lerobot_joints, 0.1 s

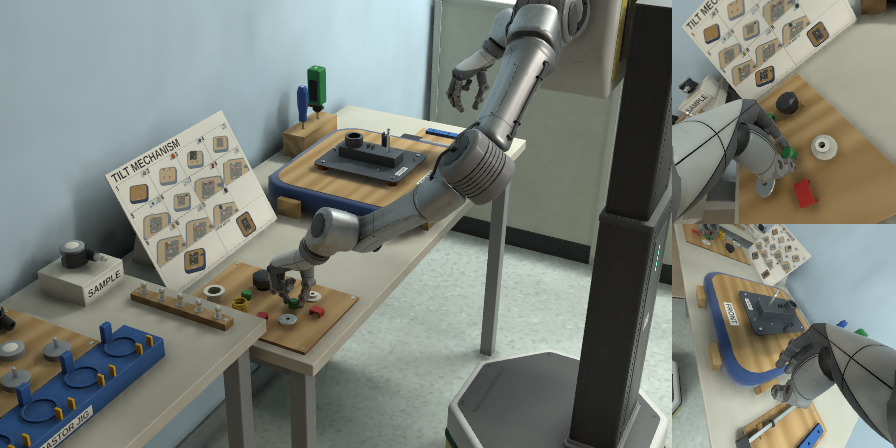R joints -4 62 -34 140 32 -54 20, 404 -258 180, 1 0 -100, 76 65 1, 26, tips 15 29 134, 26 71 135, 6 72 135, -11 43 71. L joints -8 67 -36 91 26 -18 45, 448 574 22, 0 0 -100, -100 -1 0, 7, tips 16 -34 134, 17 -66 135, 7 -47 76, -11 -43 68. Torso joints 869. Base. Camera -458 1999 1116, 43 -77 -48, -87 -49 0
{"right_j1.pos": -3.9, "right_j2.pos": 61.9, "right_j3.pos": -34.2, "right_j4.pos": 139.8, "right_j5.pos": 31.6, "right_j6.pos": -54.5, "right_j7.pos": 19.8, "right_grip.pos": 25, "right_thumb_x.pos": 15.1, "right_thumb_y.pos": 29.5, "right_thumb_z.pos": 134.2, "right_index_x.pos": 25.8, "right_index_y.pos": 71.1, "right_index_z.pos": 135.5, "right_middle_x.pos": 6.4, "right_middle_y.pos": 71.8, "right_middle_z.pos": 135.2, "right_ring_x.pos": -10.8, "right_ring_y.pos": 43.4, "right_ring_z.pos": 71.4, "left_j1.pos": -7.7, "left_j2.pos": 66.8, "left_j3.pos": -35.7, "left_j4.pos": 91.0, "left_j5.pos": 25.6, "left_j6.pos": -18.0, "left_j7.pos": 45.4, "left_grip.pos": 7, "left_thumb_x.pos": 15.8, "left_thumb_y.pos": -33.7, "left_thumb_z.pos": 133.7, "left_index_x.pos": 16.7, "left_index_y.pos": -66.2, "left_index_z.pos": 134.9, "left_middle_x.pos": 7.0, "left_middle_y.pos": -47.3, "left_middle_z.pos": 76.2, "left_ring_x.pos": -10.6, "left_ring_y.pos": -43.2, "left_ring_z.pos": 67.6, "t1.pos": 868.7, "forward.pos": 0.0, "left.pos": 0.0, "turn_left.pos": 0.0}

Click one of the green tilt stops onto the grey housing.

{"right_j1.pos": -3.9, "right_j2.pos": 61.9, "right_j3.pos": -34.2, "right_j4.pos": 139.8, "right_j5.pos": 31.6, "right_j6.pos": -54.5, "right_j7.pos": 19.8, "right_grip.pos": 25, "right_thumb_x.pos": 14.9, "right_thumb_y.pos": 29.9, "right_thumb_z.pos": 134.3, "right_index_x.pos": 25.8, "right_index_y.pos": 71.3, "right_index_z.pos": 135.5, "right_middle_x.pos": 6.4, "right_middle_y.pos": 71.2, "right_middle_z.pos": 135.3, "right_ring_x.pos": -10.8, "right_ring_y.pos": 43.4, "right_ring_z.pos": 71.8, "left_j1.pos": -8.4, "left_j2.pos": 67.8, "left_j3.pos": -34.8, "left_j4.pos": 93.2, "left_j5.pos": 25.4, "left_j6.pos": -19.3, "left_j7.pos": 46.2, "left_grip.pos": 0, "left_thumb_x.pos": 16.8, "left_thumb_y.pos": -49.9, "left_thumb_z.pos": 128.8, "left_index_x.pos": 18.7, "left_index_y.pos": -51.1, "left_index_z.pos": 129.8, "left_middle_x.pos": 6.9, "left_middle_y.pos": -47.3, "left_middle_z.pos": 73.8, "left_ring_x.pos": -10.6, "left_ring_y.pos": -43.2, "left_ring_z.pos": 65.5, "t1.pos": 868.7, "forward.pos": 0.0, "left.pos": -0.2, "turn_left.pos": 0.0}
